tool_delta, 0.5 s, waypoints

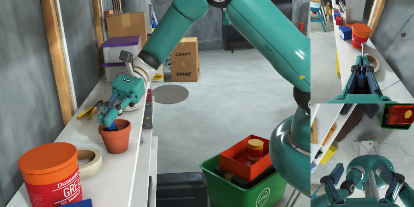R 255 95 972, 0 100 0, 73 0 68, 96. L -131 250 624, -44 38 -82, -90 -17 40, 3. Camera 1257, -2 34 94, 100 7 0

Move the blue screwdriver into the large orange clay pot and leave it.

R499500500 L568535451480509513497
